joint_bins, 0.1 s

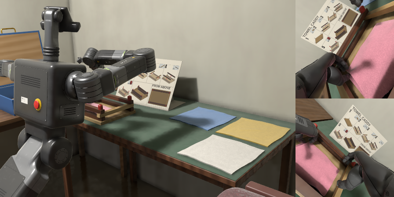R joints 109 4 -88 108 -117 94 -83, 427 100 912, 0 0 -100, 99 11 0, 62, tips 15 9 124, 24 85 125, 6 85 125, -10 40 66, -21 39 59. L joints 83 81 -84 125 56 -46 25, 476 308 816, 18 10 -98, -88 47 -11, 13, tips 15 -33 124, 23 -60 125, 6 -61 125, -10 -41 63, -22 -40 56. Torso joints 182. Base. Camera -674 -1133 1349, 73 62 -29, 64 -77 -3

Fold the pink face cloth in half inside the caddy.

128 128 128 128 128 128 128 165 128 128 128 128 128 128 128 128 128 128 128 128 128 128 128 131 127 129 126 140 125 116 57 128 132 128 127 124 128 128 124 128 128 128 128 128 128 128 128 128 128 128
